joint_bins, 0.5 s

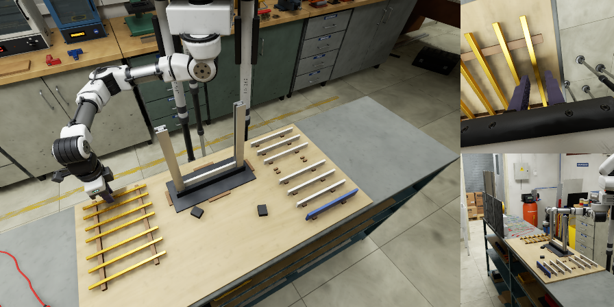R joints 85 82 -87 103 84 -94 77, 658 -276 47, 0 1 -100, -86 -51 -1, 26. Torso joints 670. Base. Camera 1017 158 695, -65 -6 -75, -7 100 -2

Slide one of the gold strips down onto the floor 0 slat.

128 126 126 127 126 129 127 0 128 128 128 128
